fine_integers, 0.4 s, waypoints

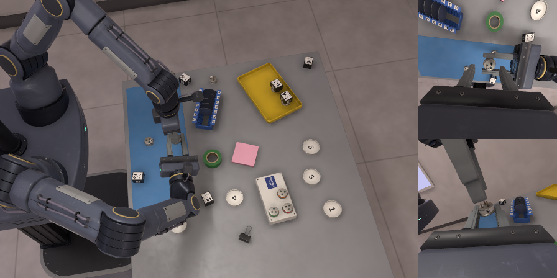R 460 -39 151, 0 100 1, 97 1 -25, 31. L 462 -40 199, 0 0 -100, 1 -100 0, 52. Base. Camera 550 -713 1326, 1 49 -87, 99 -14 -7
45966,-3927,15141,-13054,-10142,-10209,3067,46190,-3999,19938,31398,204,-11,5157,0,0,0

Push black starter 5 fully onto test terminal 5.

45977,-3861,15141,-13064,-10155,-10211,1774,47435,4703,20059,31236,3186,-21,5136,-20,2,0
